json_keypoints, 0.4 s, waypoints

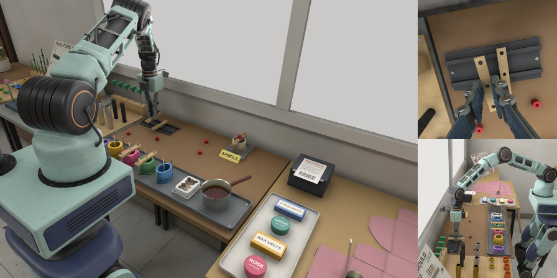R 586 319 66, 1 0 -100, 9 -100 0, 15. Base. Camera -229 -519 634, 72 47 -52, 56 -83 3
{"arm": {"points": [585.4, 319.0, 186.5, 584.7, 336.0, 66.4, 588.0, 301.2, 66.5]}, "base": [0.0, 0.0, 0.000]}

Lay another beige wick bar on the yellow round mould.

{"arm": {"points": [441.7, 284.5, 231.0, 441.4, 297.6, 110.9, 442.5, 269.5, 111.1]}, "base": [0.0, -0.1, 0.000]}
